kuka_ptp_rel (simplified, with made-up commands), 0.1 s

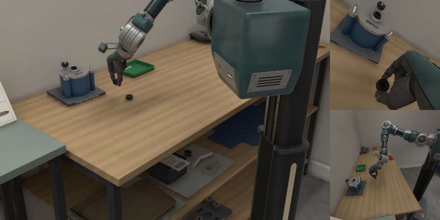R joints 25 108 -66 123 38 -60 121, 303 -524 96, 0 -1 -100, 32 -95 1, 13, tips 15 27 124, 15 64 125, 7 45 63, -10 42 56, -22 42 51. Torso joints 743. Base. Camera 514 959 731, -23 -86 -45, -97 26 1

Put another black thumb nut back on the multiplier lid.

PTP_REL {A1 0.31, A2 0.43, A3 2.26, A4 -2.85, A5 3.76, A6 0.81, A7 -4.58}
GRIP(0.0)
